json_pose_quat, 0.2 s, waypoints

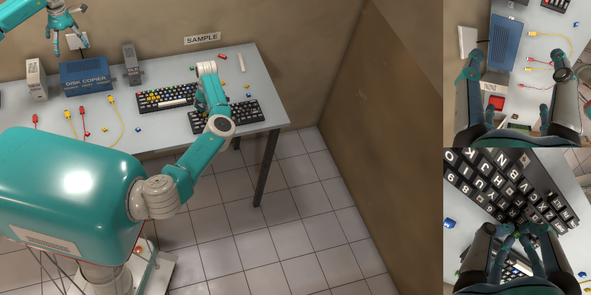R 607 -245 858, 0 0 -100, -51 86 0, 15, tips 0 -15 122, 14 0 122, 0 14 121, -14 0 121. L 555 255 1121, 0 0 -100, 0 -100 0, 126, tips 0 73 123, 73 0 123, 0 -73 123, -73 0 123. Base. Camera -431 -525 2194, 54 11 -83, 26 -97 5
{"right": {"position": [0.607, -0.245, 0.858], "rotation": [0.001, -0.263, 0.965, 0.001], "gripper": 0.015, "thumb": [0.000, -0.015, 0.122], "index": [0.014, 0.000, 0.122], "middle": [0.000, 0.014, 0.121], "ring": [-0.014, 0.000, 0.121]}, "left": {"position": [0.555, 0.255, 1.121], "rotation": [0.002, 1.000, 0.000, 0.002], "gripper": 0.126, "thumb": [0.000, 0.073, 0.123], "index": [0.073, 0.000, 0.123], "middle": [0.000, -0.073, 0.123], "ring": [-0.073, 0.000, 0.123]}, "base": [0.000, 0.000, 0.000]}

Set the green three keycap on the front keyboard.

{"right": {"gripper": 0.018, "thumb": [0.000, -0.016, 0.122], "index": [0.016, 0.000, 0.122], "middle": [0.000, 0.016, 0.122], "ring": [-0.015, 0.000, 0.121]}}
